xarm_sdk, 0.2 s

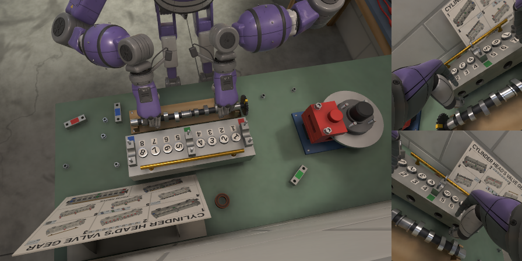R 500 -189 128, 3 0 -100, 100 0 3, 20, tips 15 22 124, 15 71 125, 7 43 74, -10 40 66. L 500 10 128, 3 0 -100, -100 0 -3, 20, tips 15 -22 124, 15 -71 126, 6 -43 74, -10 -41 66. Base. Camera 842 -148 868, -35 9 -93, 18 98 3
right.set_servo_cartesian([499.7, -189.2, 128.0, 178.5, 0.1, 89.8])
right.set_gripper_position(175)
right.move_thumb(15.1, 22.5, 124.1)
right.move_index(15.0, 70.9, 125.4)
right.move_middle(6.6, 43.5, 74.3)
right.move_ring(-9.9, 40.1, 66.0)
left.set_servo_cartesian([500.2, 10.0, 128.4, -178.5, 0.0, -90.2])
left.set_gripper_position(173)
left.move_thumb(14.9, -22.5, 124.1)
left.move_index(15.1, -70.7, 125.5)
left.move_middle(6.0, -43.4, 74.2)
left.move_ring(-9.9, -40.5, 66.2)
base.move(0.0, 0.0, 0.0)

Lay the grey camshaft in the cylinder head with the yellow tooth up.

right.set_servo_cartesian([469.2, -178.5, 104.0, 179.8, -0.1, 89.8])
right.move_thumb(15.2, 23.2, 124.1)
right.move_index(14.8, 71.2, 125.4)
right.move_middle(6.6, 43.4, 74.4)
right.move_ring(-9.9, 40.1, 66.1)
left.set_servo_cartesian([469.4, 2.4, 104.4, -179.6, 0.1, -90.2])
left.move_thumb(15.0, -22.3, 124.2)
left.move_index(14.5, -70.4, 125.7)
left.move_middle(5.9, -43.3, 74.2)
left.move_ring(-9.9, -40.5, 66.3)
